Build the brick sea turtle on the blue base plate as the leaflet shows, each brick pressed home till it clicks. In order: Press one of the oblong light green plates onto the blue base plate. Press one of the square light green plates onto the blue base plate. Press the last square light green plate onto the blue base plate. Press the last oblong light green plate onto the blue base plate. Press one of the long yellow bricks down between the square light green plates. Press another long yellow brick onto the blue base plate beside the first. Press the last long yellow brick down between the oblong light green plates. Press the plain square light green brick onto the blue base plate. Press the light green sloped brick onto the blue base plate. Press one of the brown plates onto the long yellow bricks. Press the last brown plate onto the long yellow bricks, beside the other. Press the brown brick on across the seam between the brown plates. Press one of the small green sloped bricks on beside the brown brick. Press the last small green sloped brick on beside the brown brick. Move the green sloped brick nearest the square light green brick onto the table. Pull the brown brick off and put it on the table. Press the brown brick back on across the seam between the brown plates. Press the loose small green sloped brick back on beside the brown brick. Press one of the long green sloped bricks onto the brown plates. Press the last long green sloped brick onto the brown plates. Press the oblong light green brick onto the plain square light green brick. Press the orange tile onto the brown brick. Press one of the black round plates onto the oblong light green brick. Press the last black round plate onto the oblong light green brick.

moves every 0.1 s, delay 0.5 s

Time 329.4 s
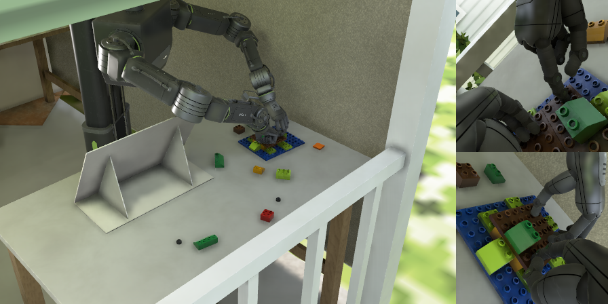C533 R533758650495600493557508582000t528565579i523593602m505534554r492532550l482531546e479679586 L544757677499600502438498578036t512487604i517438605m503438603r489436602l477434591e512689763

L499518504503500502500t502489499i500502500
R497516500i503484504 L498518504505500498500t501495499i500501500m500498503e501504494
R497516500 L498517505503500499500t500508501i500494501m500496503r500498501
L498517505500500501500t500510501r500497501
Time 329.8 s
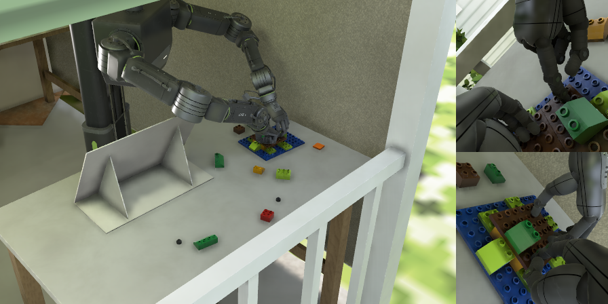C533 R533758650495600493557508582000t528565579i524593602m505534554r492532550l482531546e479679586 L545757676497600505438494578035t512487604i517439605m503439602r489436602l477434591e513689761

Ri503483505 Lt500510501i501493502m500495504
Lt500505500i501492502m500495504r500497501
Li501491502m500494505r500497502
L503502500500500500500t500506501i501490502m500493505r500496502
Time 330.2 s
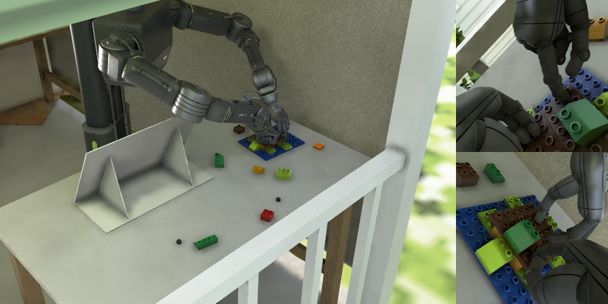C533 R534758650495600493557508582000t528565579i524593601m505534554r492532550l482531546e479679586 L545758676498600507438493578023t512477603i517441604m503441602r490438601l477434591e514688760

Ri503484504 Lt500507501i501490502
L503503500t500507501i501492501m500492505
Li500501500m500489505r500501499
Lt499505500i499501499m500487505r500502499
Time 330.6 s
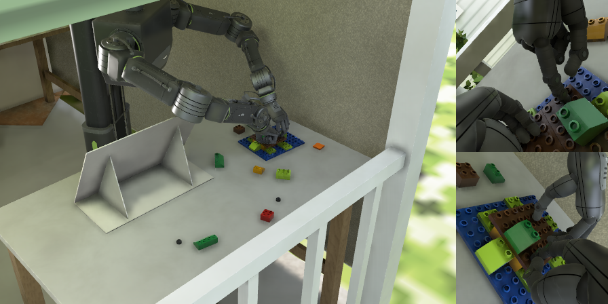C533 R534758650495600493557508582000t528565579i524593602m505534554r492532550l482531546e479679586 L545758676498600504438496578028t513482604i517441604m503441602r490437601l477434591e513688761

R496515500 L500504502t499506500i499501499m499484504r500500499l500498500
R496511500 L501502501t500500499m499483503
R496505500i502485503 L501498501t500501500i500498500m499479503r500496500l500496500
R496496500 L501493500t500499500m499486501
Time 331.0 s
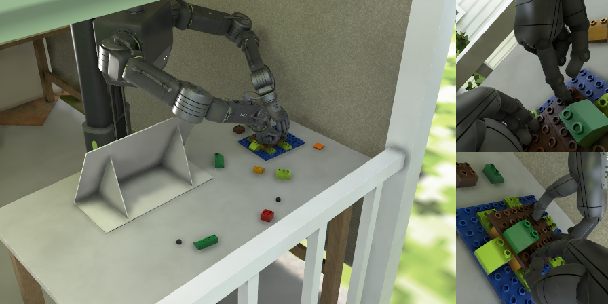C533 R534758650495600494557508582000t528565579i525592602m505534554r492532550l482531546e478679586 L546757676499600504438497578035t513485605i518433606m504441604r490434603l477434591e513688761

R494487499 L500486500t500502500i500496500m499491499r500496500l500496500
R492475497 L500481500500500500500t500502500m499493498r500497500l500497500
R489468495i501491502 L498482500m499499498
R487469493i498508499 L497487500m500505499
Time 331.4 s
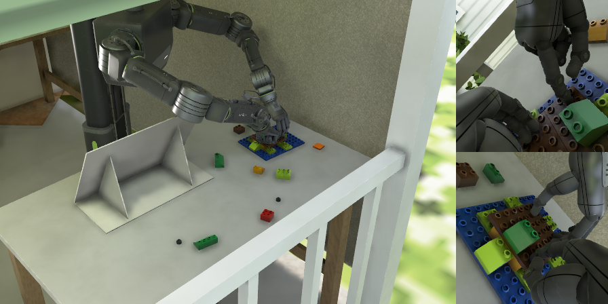C533 R534758650495600493557509582000t528565579i525592602m505534554r492532550l482531546e479679586 L545757676499600504438497578042t513490605i517434605m504436606r490435602l477433592e513688762

R488477492i497511498e493484489 L498492500m500506499
R492487494i497511498e496490494 Lm500505500
Ri499508497 L500499500
hold
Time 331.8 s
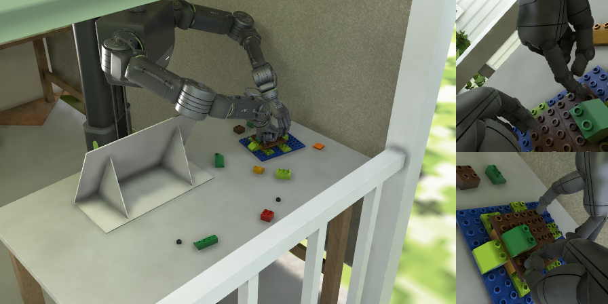C533 R533754650492599489556514582000t528565579i527579605m505534554r492532550l482531546e479675585 L546753676498600504438496578051t513491604i517430605m503423607r490430602l476428592e513686763

hold
hold
hold
hold
